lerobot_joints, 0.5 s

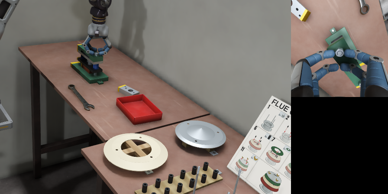R joints -7 26 98 1 57 -142, 852 75 978, 0 1 -100, -86 52 1, 20, tips 19 -18 130, 18 18 132, -18 9 128, -18 -10 128. Torso joints 359. Camera 25 -1435 1650, 54 71 -45, 83 -55 10
{"j1.pos": -7.5, "j2.pos": 25.8, "j3.pos": 97.5, "j4.pos": 0.7, "j5.pos": 56.6, "j6.pos": -141.8, "grip.pos": 16, "thumb_x.pos": 18.6, "thumb_y.pos": -17.6, "thumb_z.pos": 130.2, "index_x.pos": 18.4, "index_y.pos": 18.4, "index_z.pos": 131.8, "middle_x.pos": -18.4, "middle_y.pos": 8.6, "middle_z.pos": 128.0, "ring_x.pos": -18.4, "ring_y.pos": -9.9, "ring_z.pos": 128.0, "t1.pos": 358.8}

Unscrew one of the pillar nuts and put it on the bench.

{"j1.pos": -5.8, "j2.pos": 26.6, "j3.pos": 96.3, "j4.pos": 0.1, "j5.pos": 56.9, "j6.pos": -78.8, "grip.pos": 23, "thumb_x.pos": 18.6, "thumb_y.pos": -22.6, "thumb_z.pos": 130.1, "index_x.pos": 18.4, "index_y.pos": 23.3, "index_z.pos": 130.9, "middle_x.pos": -18.4, "middle_y.pos": 21.5, "middle_z.pos": 130.2, "ring_x.pos": -18.4, "ring_y.pos": -21.9, "ring_z.pos": 130.6, "t1.pos": 358.9}
